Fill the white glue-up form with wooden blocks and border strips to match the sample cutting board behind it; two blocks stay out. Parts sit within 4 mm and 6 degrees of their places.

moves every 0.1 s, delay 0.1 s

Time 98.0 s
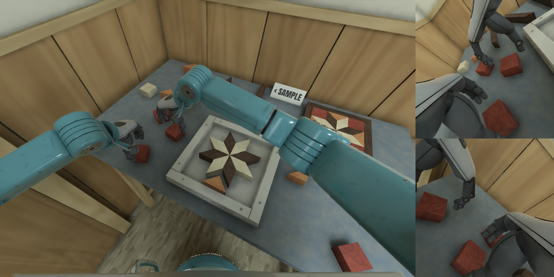C553 R473618351501600499420501559071t515503625i521589626m504590626e552572297 L447619329500600500498500400071t515496625i521411626m504410625e388582260

R500501501
hold
hold
R501508500i500498500m500497500e503499501
R502515501t500503500i500495500m500495500e503498501
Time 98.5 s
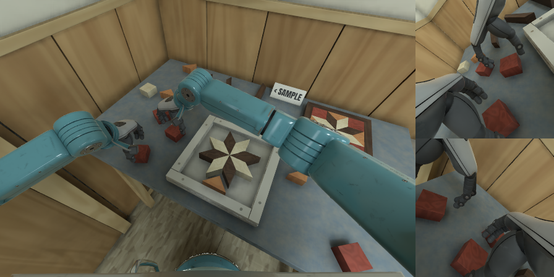C553 R473619352500600500420500560071t515503625i521589626m504590626e552572297 L447618329500600500498500400071t515496625i521411626m504410625e388582260

R502515501e502499501
R501510501i500495500m500495500e501499500
R500506500t500503500i500495500m500495500e501500499
Ri500495500m500495500
Rt500503500i500495500m500494500
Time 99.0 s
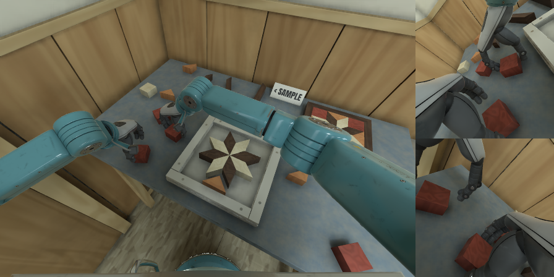C553 R474624352500600500420500560061t515506625i521583626m504583626e552572298 L447618329500600500498500400071t515496625i521411626m504410625e388582260

Rt500503500i500495500m500494500
Rt500503500i500495500m500494500
Rt500503500i500495500m500494500
Rt500504500i500494500m500494500
Rt500499500i500494500m500499500
